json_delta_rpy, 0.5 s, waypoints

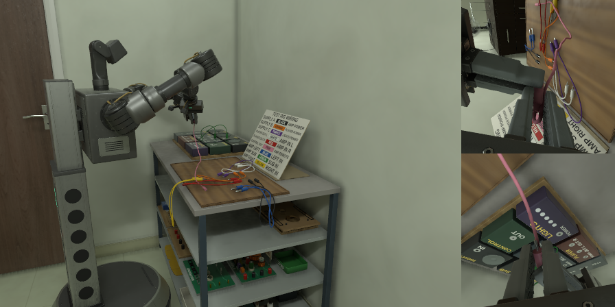R 500 57 225, 30 42 -86, -82 58 -1, 10. L 513 81 229, -3 -90 -43, 28 41 -87, 12. Base. Camera -215 -1501 501, 50 83 -26, 86 -52 0

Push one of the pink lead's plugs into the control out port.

{"right": {"position": {"x": -0.3, "y": 0.2, "z": -1.2}, "rotation": {"roll": 0.3, "pitch": -0.2, "yaw": 0.1}, "grip": 0.00}, "left": {"position": {"x": -0.6, "y": -1.9, "z": 0.8}, "rotation": {"roll": 0.0, "pitch": -0.1, "yaw": -0.1}, "grip": 0.00}, "base": {"forward": 0.0, "left": 0.0, "turn_left": -5.6}}
